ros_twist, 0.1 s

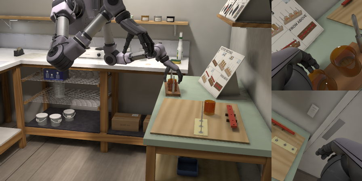R 483 -393 363, 0 0 -100, 100 0 0, 96, tips 15 -12 123, 26 105 124, 5 106 125, -16 106 122, -40 102 103. L 464 349 63, -1 0 -100, -99 -11 1, 75, tips 15 -2 124, 25 -91 125, 5 -92 126, -15 -92 122, -37 -89 109. Base. Camera 907 -1592 571, -32 90 -28, 94 34 2

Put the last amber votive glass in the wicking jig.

right_twist: {linear: {x: 0.000, y: 0.000, z: 0.000}, angular: {x: 0.00, y: 0.00, z: 0.00}}
right_gripper: {position: 0.096}
right_thumb: {thumb_x: 0.000, thumb_y: 0.000, thumb_z: 0.000}
right_index: {index_x: 0.000, index_y: 0.000, index_z: 0.000}
right_middle: {middle_x: 0.000, middle_y: 0.000, middle_z: 0.000}
right_ring: {ring_x: 0.000, ring_y: 0.000, ring_z: 0.000}
right_little: {little_x: 0.000, little_y: 0.000, little_z: 0.000}
left_twist: {linear: {x: 0.006, y: 0.002, z: 0.103}, angular: {x: 0.00, y: 0.00, z: 0.00}}
left_gripper: {position: 0.075}
left_thumb: {thumb_x: 0.000, thumb_y: 0.000, thumb_z: 0.000}
left_index: {index_x: 0.000, index_y: 0.000, index_z: 0.000}
left_middle: {middle_x: 0.000, middle_y: 0.000, middle_z: 0.000}
left_ring: {ring_x: 0.000, ring_y: 0.000, ring_z: 0.000}
left_little: {little_x: 0.000, little_y: 0.000, little_z: 0.000}
cmd_vel: {linear: {x: 0.000, y: 0.000}, angular: {z: 0.00}}
